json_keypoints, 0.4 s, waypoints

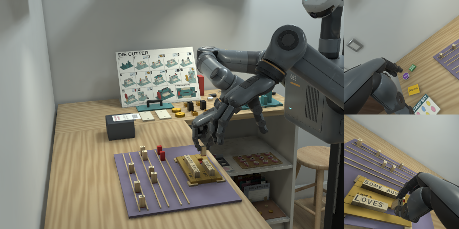R 448 -82 906, 5 1 -100, 94 -33 4, 3, tips 16 32 123, 25 60 125, 6 44 67, -13 41 59. L 504 337 1111, 0 0 -100, -100 0 0, 96, tips 17 13 122, 29 -106 123, 6 -107 125, -18 -107 121. Camera 875 1169 1449, -24 -92 -31, -96 26 -4
{"right": {"points": [442.5, -83.8, 1026.2, 437.2, -78.4, 905.8, 459.3, -86.1, 906.8], "thumb": [15.9, 32.1, 123.4], "index": [24.7, 60.0, 125.2], "middle": [5.6, 43.9, 67.5], "ring": [-13.4, 41.4, 59.5]}, "left": {"points": [504.0, 336.7, 1230.5, 445.9, 336.7, 1110.6, 561.9, 336.7, 1110.5], "thumb": [16.9, 12.7, 121.9], "index": [29.1, -106.0, 123.5], "middle": [5.6, -106.9, 124.6], "ring": [-18.0, -107.0, 121.0]}}

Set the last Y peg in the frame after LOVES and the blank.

{"right": {"points": [443.0, -81.4, 995.6, 439.5, -76.5, 875.3, 458.2, -83.5, 876.2], "thumb": [17.3, 38.1, 122.1], "index": [24.3, 54.6, 123.5], "middle": [5.6, 43.9, 67.9], "ring": [-13.2, 41.4, 59.4]}, "left": {"points": [504.1, 336.7, 1230.4, 446.0, 336.6, 1110.5, 562.0, 336.7, 1110.4]}}
